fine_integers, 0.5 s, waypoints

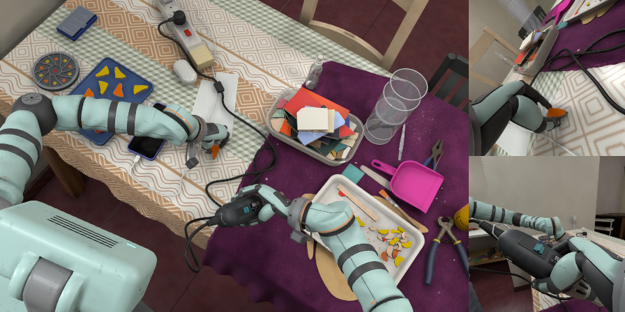R 450 -32 160, -66 48 -58, 47 86 18, 25, tips 11 16 104, 17 57 107, 2 50 105. L 592 141 11, 0 0 -100, -93 37 0, 10, tips 13 -24 105, 13 -56 105, 6 -37 59. Base. Camera 126 -202 1155, 38 23 -90, 63 -77 7
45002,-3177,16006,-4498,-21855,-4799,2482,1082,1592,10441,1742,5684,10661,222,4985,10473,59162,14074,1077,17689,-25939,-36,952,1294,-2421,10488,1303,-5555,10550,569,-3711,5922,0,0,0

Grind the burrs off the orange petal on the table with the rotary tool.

45016,-3197,16118,-4506,-21877,-4790,1065,1419,2884,10253,1706,4648,10413,349,4689,10340,59113,14077,1080,17690,-25940,-35,0,1366,-2958,10388,1368,-5089,10450,566,-3706,5795,-13,61,1
